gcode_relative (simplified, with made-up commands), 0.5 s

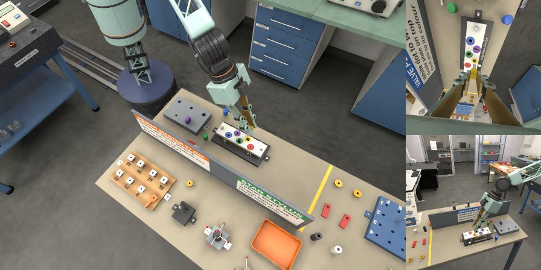R 448 -1106 151, 31 -35 -89, 75 66 0, 19. Base. Camera 204 -1532 930, 7 49 -87, 96 -26 -6

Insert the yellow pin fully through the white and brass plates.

G91 G1 X0.3 Y-1.2 Z-16.8 A0.2 B-0.1 C-0.4 S9.6
